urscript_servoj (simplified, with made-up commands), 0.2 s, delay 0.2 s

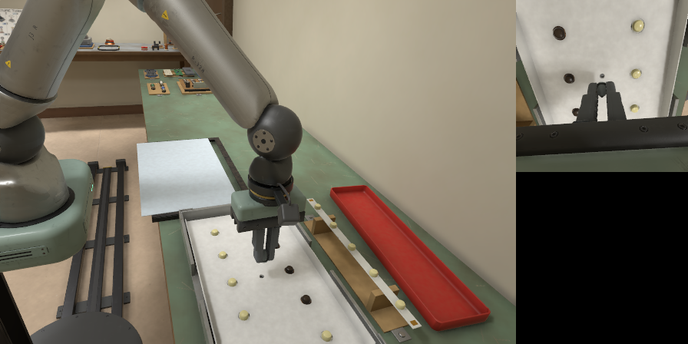R joints 23 31 -18 103 12 48 44, 454 -302 64, 0 0 -100, -100 0 0, 10. Torso joints 440. Base. Camera 278 -699 461, 32 82 -48, 94 -33 6
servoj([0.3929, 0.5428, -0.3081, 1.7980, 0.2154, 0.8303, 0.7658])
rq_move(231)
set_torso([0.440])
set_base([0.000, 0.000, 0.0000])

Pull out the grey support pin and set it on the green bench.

servoj([0.3608, 0.5355, -0.3088, 1.8059, 0.2119, 0.8313, 0.7985])
rq_move(255)
